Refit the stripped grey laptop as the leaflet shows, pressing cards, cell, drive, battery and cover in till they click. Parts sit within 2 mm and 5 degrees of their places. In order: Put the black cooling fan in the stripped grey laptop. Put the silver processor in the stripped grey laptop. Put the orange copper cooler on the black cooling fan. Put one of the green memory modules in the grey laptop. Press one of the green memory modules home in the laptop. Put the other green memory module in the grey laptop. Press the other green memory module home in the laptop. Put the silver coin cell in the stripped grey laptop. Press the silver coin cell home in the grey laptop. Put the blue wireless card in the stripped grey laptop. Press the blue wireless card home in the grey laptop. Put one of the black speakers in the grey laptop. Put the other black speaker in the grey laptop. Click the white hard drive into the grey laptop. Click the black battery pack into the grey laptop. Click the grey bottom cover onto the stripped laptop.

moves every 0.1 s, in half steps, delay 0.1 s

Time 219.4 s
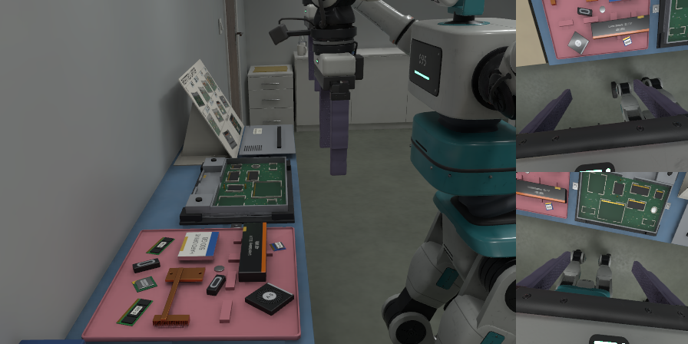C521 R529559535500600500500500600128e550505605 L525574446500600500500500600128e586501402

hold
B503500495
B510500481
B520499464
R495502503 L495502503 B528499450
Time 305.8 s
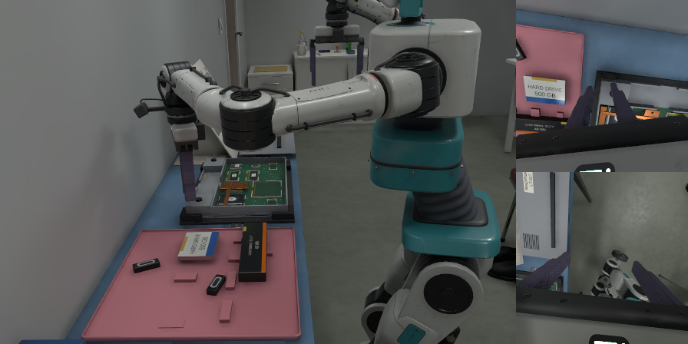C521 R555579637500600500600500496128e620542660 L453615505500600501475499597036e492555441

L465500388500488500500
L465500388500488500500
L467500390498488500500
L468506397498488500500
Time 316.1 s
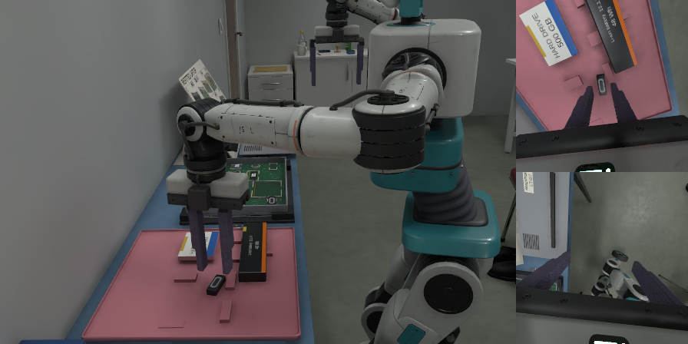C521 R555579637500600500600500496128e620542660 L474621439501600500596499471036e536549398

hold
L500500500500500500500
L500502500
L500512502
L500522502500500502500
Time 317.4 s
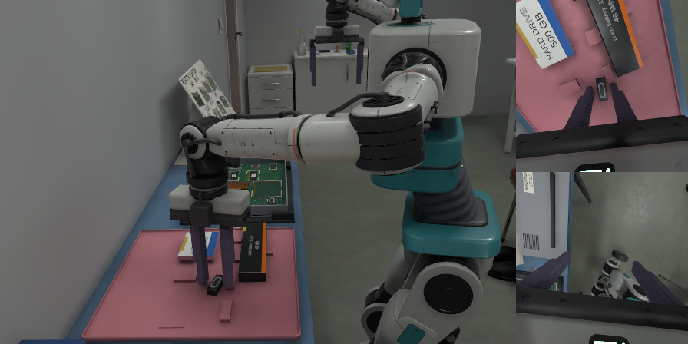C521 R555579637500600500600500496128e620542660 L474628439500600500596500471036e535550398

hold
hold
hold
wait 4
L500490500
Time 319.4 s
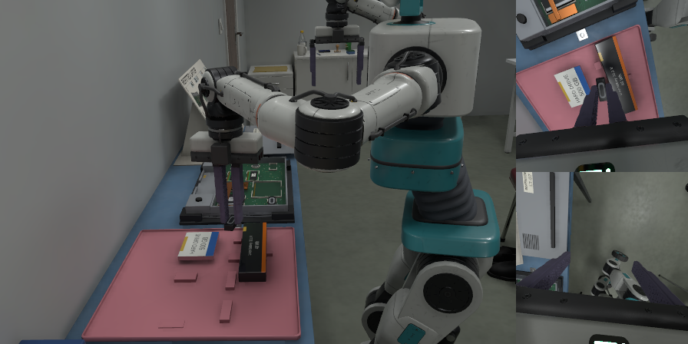C521 R555579637500600500600500496128e620542660 L481613474500600499597499477017e516552409

L526500619502494498500
L524500618502494498500
L524500618502494500500
L526500619502494500500e445500607
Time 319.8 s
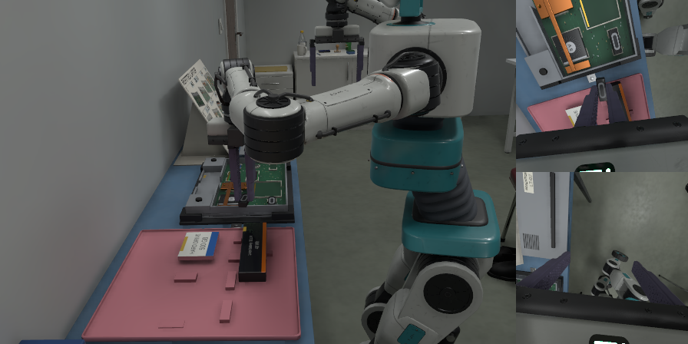C521 R555579637500600500600500496128e620542660 L487613504501600499598499482017e496555433

L526500619502494500500
L524500618502494500500
L524500618502494500500
L526500619502494500500
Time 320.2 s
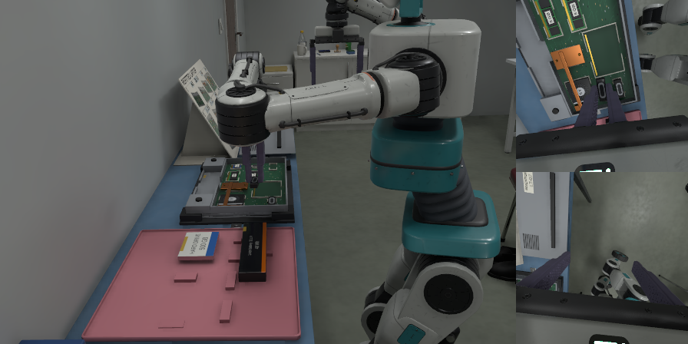C521 R555579637500600500600500496128e620542660 L492613530501600499599499486017e487555459

L526500619502494502500
L524500618502494502500e506494618
L524500618502494500500e516490617
L523502614502494500500e525494612
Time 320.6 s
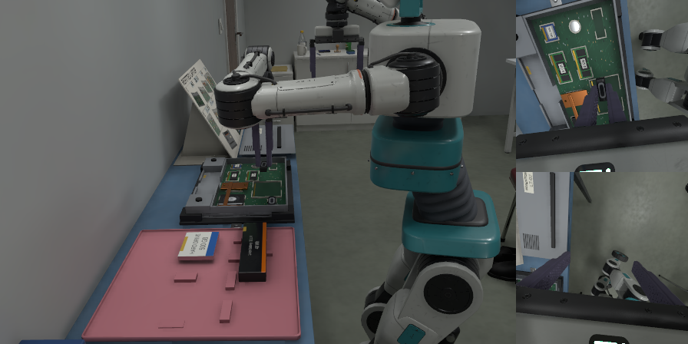C521 R555579637500600500600500496128e620542660 L497613553500600499600499491017e487554480

L521506608502494502500e532496603
L518514589e532502579
L511520564504496501500e525508554
L505530535e514514528
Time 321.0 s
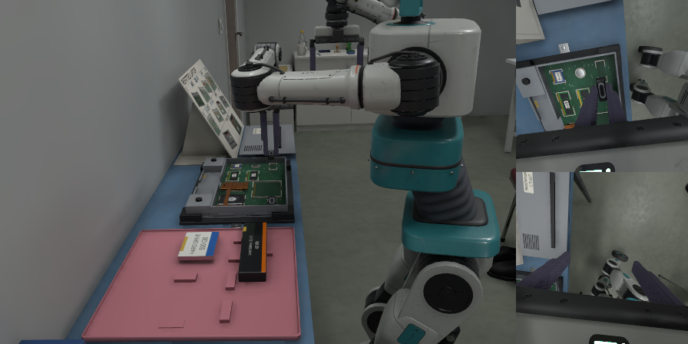C521 R555579637500600500600500496128e620542660 L502614576500600499600500495017e494553503

L500532516
L499526504
L500518500
L498508500
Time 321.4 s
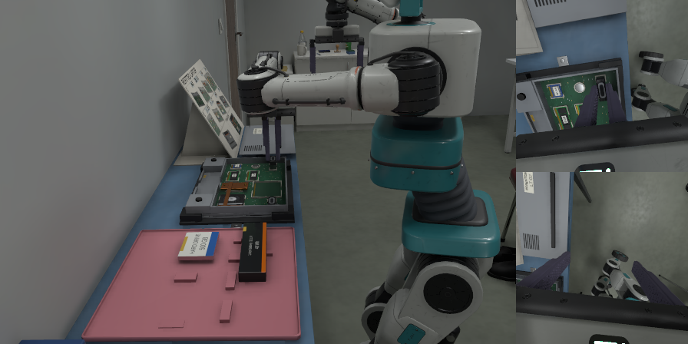C521 R555579637500600500600500496128e620542660 L503620581500600500600500496017e496556506

hold
hold
hold
L500502498
L500504498
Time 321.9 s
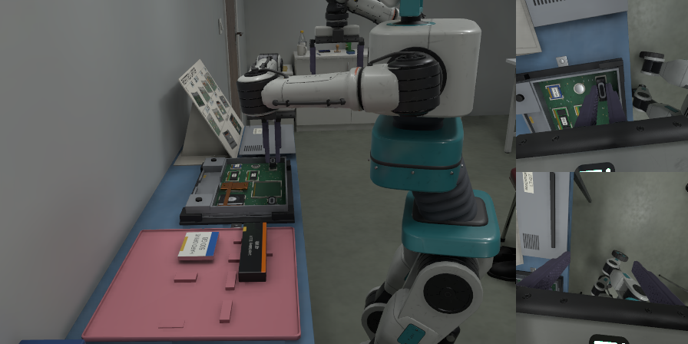C521 R555579637500600500600500496128e620542660 L503621581500600500600500496017e496557506

L500506500
L500506500
L500508500
L500508500
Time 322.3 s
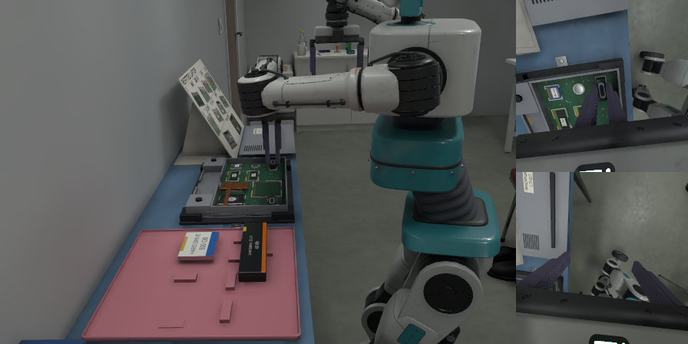C521 R555579637500600500600500496128e620542660 L503623581500600500600500496017e496558506

L500506500
hold
hold
L500500500500500500510
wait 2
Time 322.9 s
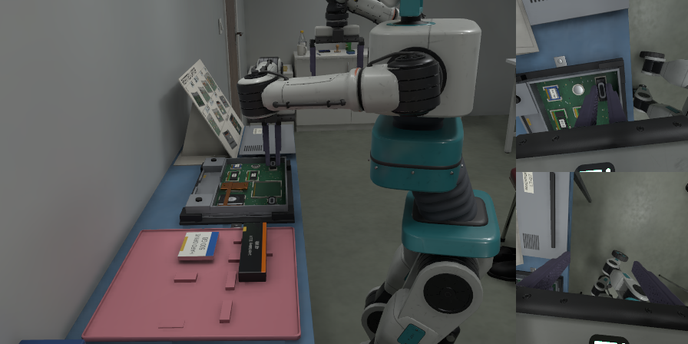C521 R555579637500600500600500496128e620542660 L503624581500600500600500496017e496558506

hold
hold
hold
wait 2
L500490500
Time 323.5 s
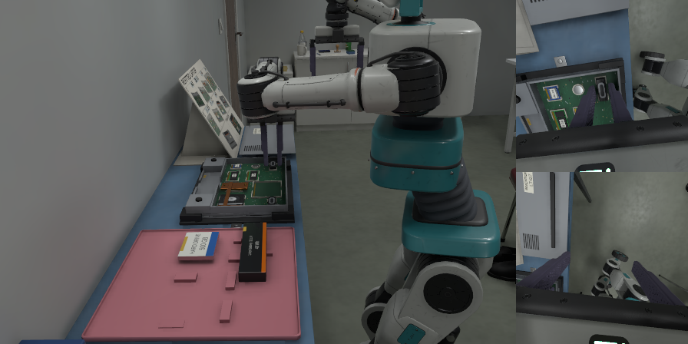C521 R555579637500600500600500496128e620542660 L503624581500600500600500496027e496558506

L500480498
L494470485500494500500
L488464468500486500540
L478468442500476500540
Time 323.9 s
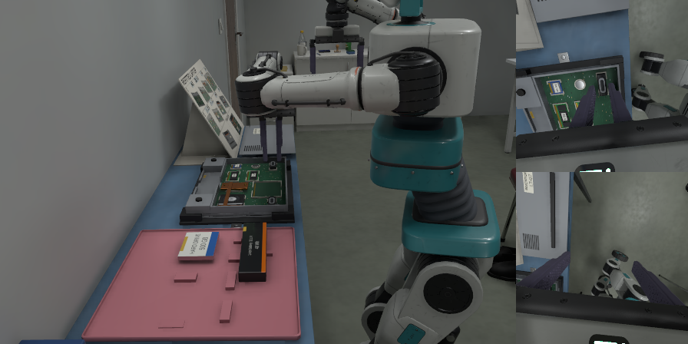C521 R555579637500600500600500496128e620542660 L501618578500600501600500501027e494556503

L469478419500466500540
L461490400500458498540e468496399
L457498387498454498540
L456500383498452498540
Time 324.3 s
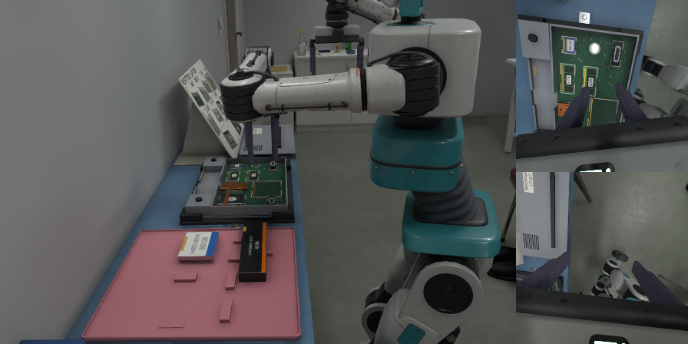C521 R555579637500600500600500496128e620542660 L495614560500600501596500527065e489555488

L456500383498450498540
L454500383498450500524
L454500381498450500500
L456498383498452498500e521496390
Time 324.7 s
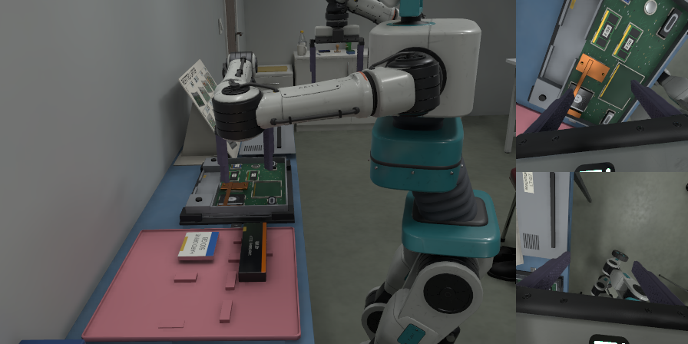C521 R555579637500600500600500496128e620542660 L484614531500600501576499564117e488556455

L456498383498452498500e528492397
L456500383498452500500e536494400
L456500383498452500500e541494407
L455498385498450500500
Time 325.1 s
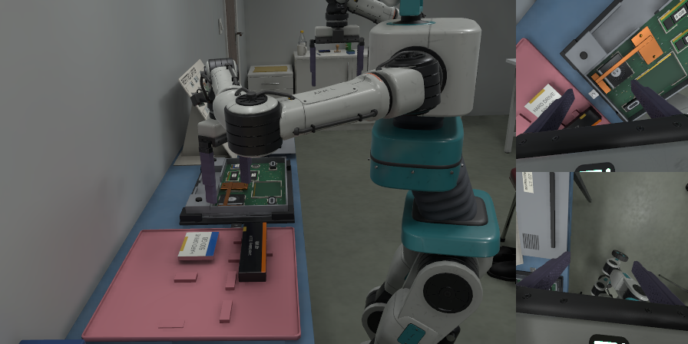C521 R555579637500600500600500496128e620542660 L474614505500600501548499588117e496555432

L455498387498452500500
L458502391498454500500
L461508400498458500500
L470518423498468500500
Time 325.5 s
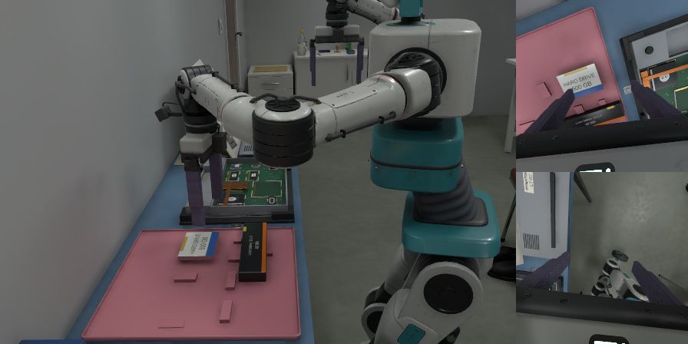C521 R555579637500600500600500496128e620542660 L466614483500600501518499598117e504554420

L481524449500478500500
L490524472
L495518491498498502500
L498510498
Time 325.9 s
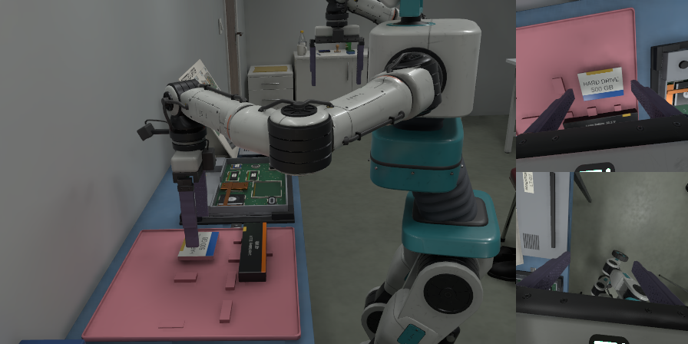C521 R555579637500600500600500496128e620542660 L462619473500600501504499600117e510555415

hold
L500502500500500500500
hold
hold
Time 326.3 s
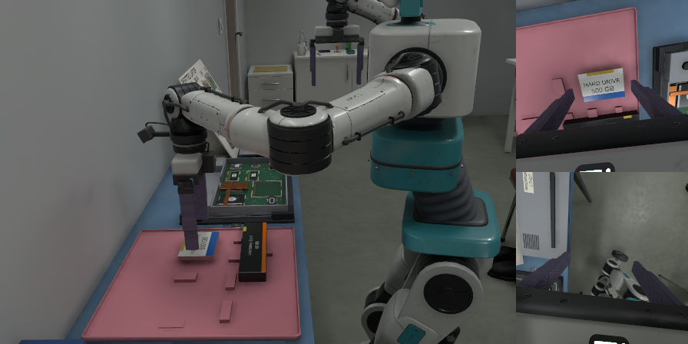C521 R555579637500600500600500496128e620542660 L462620473500600500504500600117e510555415

hold
L502510500
L502520500
L500526500
L500526500
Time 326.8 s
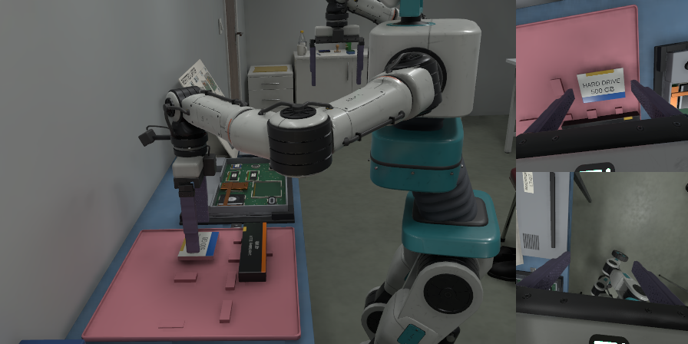C521 R555579637500600500600500496128e620542660 L462622473500600500504500600117e510556415

L500520500
L500512500
hold
L500502500
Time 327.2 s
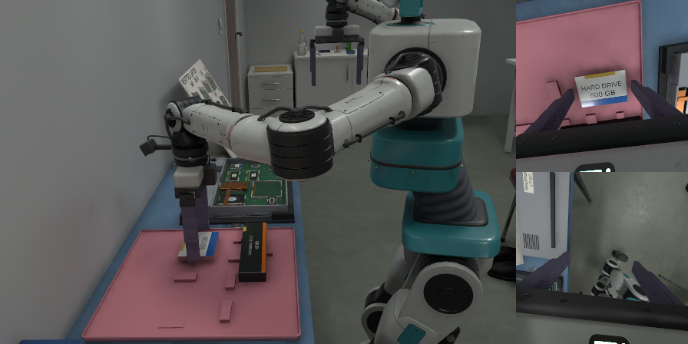C521 R555579637500600500600500496128e620542660 L462626473500600500504500600117e510557415

L500500500500498500468
hold
hold
hold
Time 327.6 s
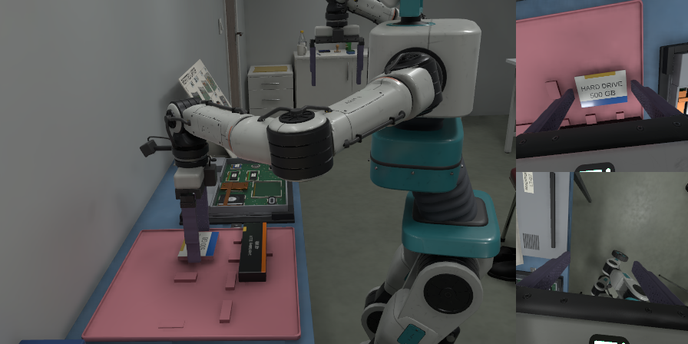C521 R555579637500600500600500496128e620542660 L462627473500600500503500600117e510557415

hold
hold
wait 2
L500492500
L500482500
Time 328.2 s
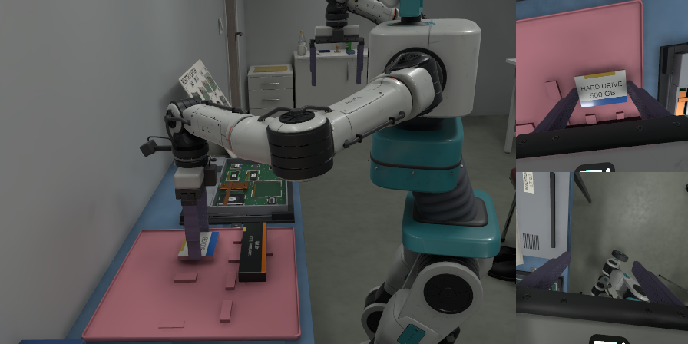C521 R555579637500600500600500496128e620542660 L462627473500600500503500600099e510557415

L500466502e498484500
L503452508
L513450524
L525458542
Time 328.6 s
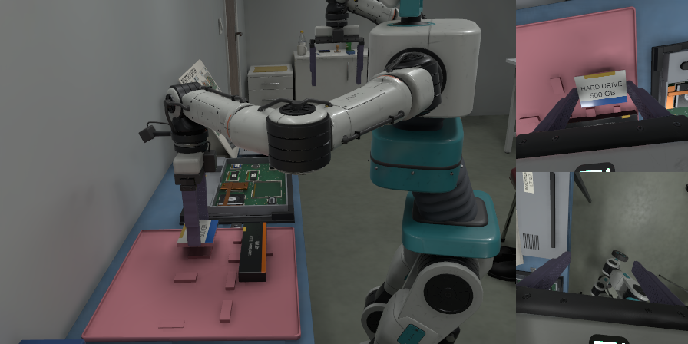C521 R555579637500600500600500496128e620542660 L463618475500600500503500600099e509555415

L535474565
L545486585
L553494598
L557498603e457504561
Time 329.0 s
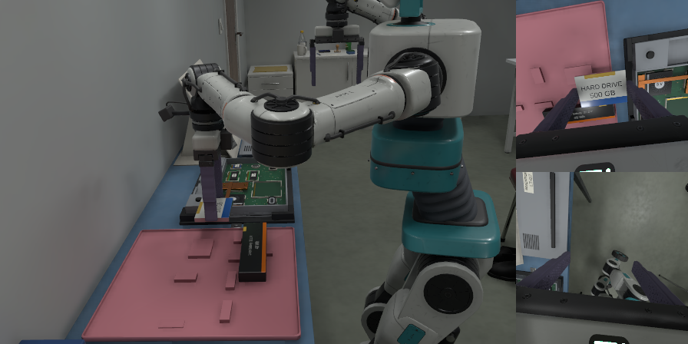C521 R555579637500600500600500496128e620542660 L471613490500600500503500600099e504554421

L556500605e456502571
L556500605e457502581
L557500603
L557500603
